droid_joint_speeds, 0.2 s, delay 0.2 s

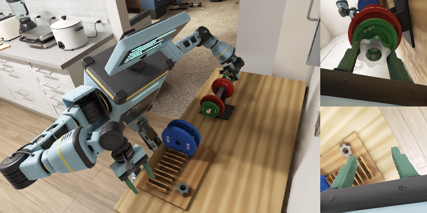R joints 138 73 -87 127 -90 86 -117, 463 -315 211, 35 7 -93, -12 -98 -12, 63. L joints 81 96 -96 75 8 102 -80, 300 519 99, 21 -98 0, 56 12 -82, 49. Torso joints 331. Base. Camera 875 -553 884, -59 52 -62, 73 67 -13

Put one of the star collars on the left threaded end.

[0.00, 0.00, 0.00, 0.00, 0.00, 0.00, 0.00, 0.43, 0.00, 0.01, 0.00, 0.01, 0.00, 0.00, 0.01, 0.64, 0.000, 0.000, 0.000, 0.00]
